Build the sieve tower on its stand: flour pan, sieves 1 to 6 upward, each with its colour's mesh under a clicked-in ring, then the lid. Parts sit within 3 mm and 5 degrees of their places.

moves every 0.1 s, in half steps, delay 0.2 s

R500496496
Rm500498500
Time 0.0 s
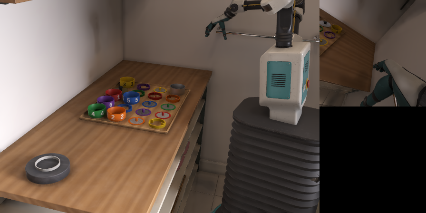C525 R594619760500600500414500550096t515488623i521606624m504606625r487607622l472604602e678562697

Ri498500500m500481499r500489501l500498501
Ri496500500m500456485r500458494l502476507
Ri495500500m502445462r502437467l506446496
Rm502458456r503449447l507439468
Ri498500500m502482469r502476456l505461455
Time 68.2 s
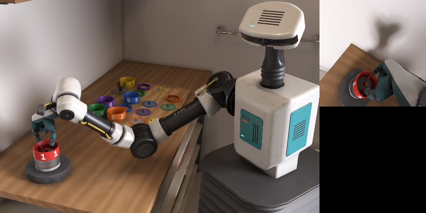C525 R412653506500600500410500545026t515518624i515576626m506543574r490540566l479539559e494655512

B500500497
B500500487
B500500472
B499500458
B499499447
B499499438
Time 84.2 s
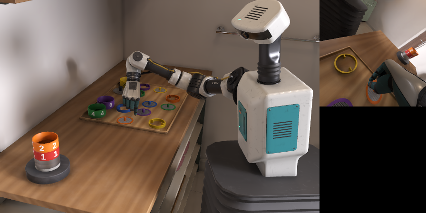C525 R484669604500600500497500400000t515540624i517551625m506544572r490540564l478539558e554638606

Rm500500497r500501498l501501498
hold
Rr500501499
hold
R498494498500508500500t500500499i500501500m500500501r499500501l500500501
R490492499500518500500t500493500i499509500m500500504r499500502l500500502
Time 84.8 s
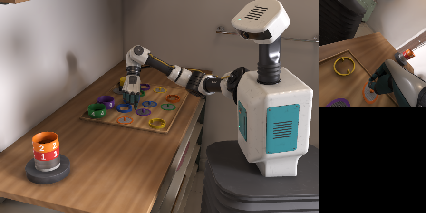C525 R483665604500600500497500400000t515540624i517551626m506544569r491541561l479540555e554637606

R484492498500526500500t500488500i498516500m500500505r500499505
R480494500500530500500m500500504r500499503l500500502
R476494499500532500500i499508500r500500502l500500502
R476496499502534502500t500498500r500500501
R476498499502534502500l500499501
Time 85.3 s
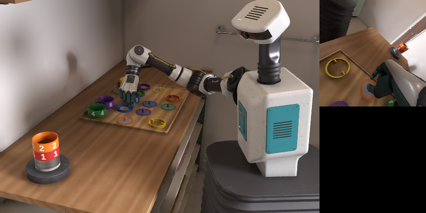C525 R479665604501600500477500403011t515529624i515565625m507544574r490540565l479540558e554636607

R478498499500532502500
R482500500500526502500
R488502499500518500500l501499501
R492506497500510500500
R496512498
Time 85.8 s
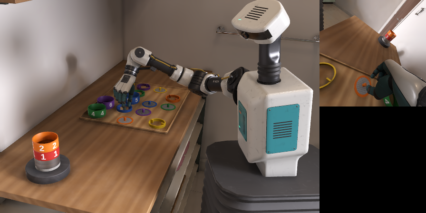C525 R473665605500600500451500413012t515528624i515565626m507544574r490540566l478539559e556637607

R500510498
R502504498
R502500498
hold
hold
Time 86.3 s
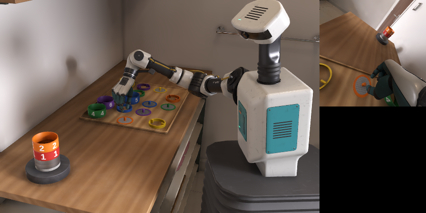C525 R472668605500600500448500414012t515528624i515565626m507544574r490540566l479539560e556638607

hold
R504516498
R504536498
R502542498
R502538498t500505500i500494500
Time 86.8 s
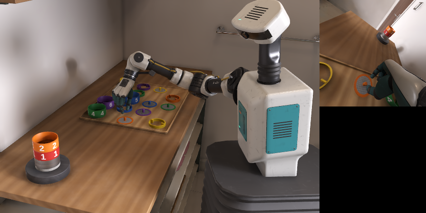C525 R472672605500600500448500414012t515528624i515565626m507544574r490540566l479539560e557639606

R502526498
R502516498i500494500
Rt500504500i501493500
Rt500504500i501494500
R502498498t500504500i501493499
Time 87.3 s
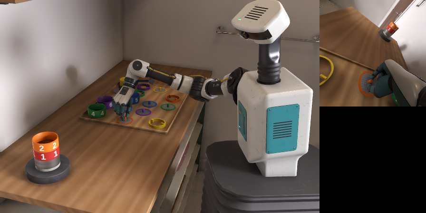C525 R472680605500600500448500414003t515533624i516559626m506544574r490540566l479539560e557642605

Rt501503499i501495498
Rt501509497i502490496m500500498r500500498l500501498
R502496498t502514495i503485494m500500497r500500497l500500497
R502488498t501515495m500500497l501500497
R504474498m500500497r500500497l501500497
R504456498i501485494m500500497r500500497
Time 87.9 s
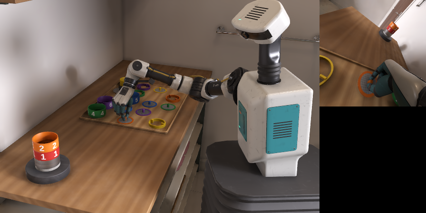C525 R471679605500600500448500414001t515534624i517556626m506544571r490540564l479539557e557642605

R502442498m500500497r500500497l500500498
R502440498t502514495m500500497r500500497l500500498
R502448496
R502468496t502514496m500500497r500501497l500501498
R502486498
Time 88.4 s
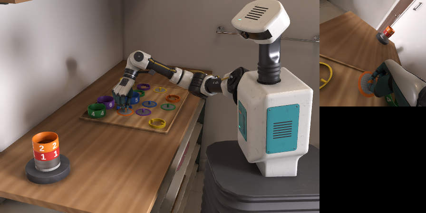C525 R472667605500600500448500414001t515534624i516556626m507544567r490540560l479539554e556637607

hold
Rt502514495m500501498r499501499l500501499
R500494496
R492484481
R483472462500502500500m500500499r500501499l500501499
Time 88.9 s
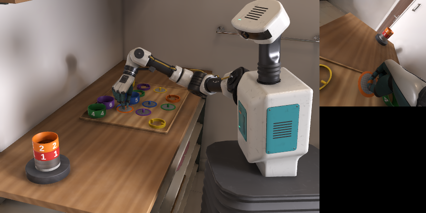C525 R471665605500600500448500414001t515534624i516555626m507545564r490541557l478541552e555637607

R468470436500504500500
R454470416500506500500
R449470405
R447470405500504500500
R449470405500506500500
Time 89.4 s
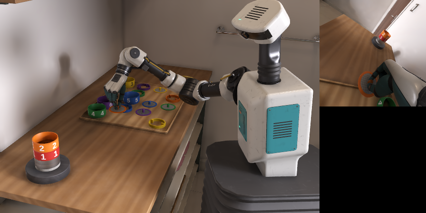C525 R463659590500600499446500416001t515534624i516555626m507545563r490542556l478542551e546643600

R451472407500506500500
R449472405500504502500
R449474407500504502500
R451474407500504500500
R451472407500504500500
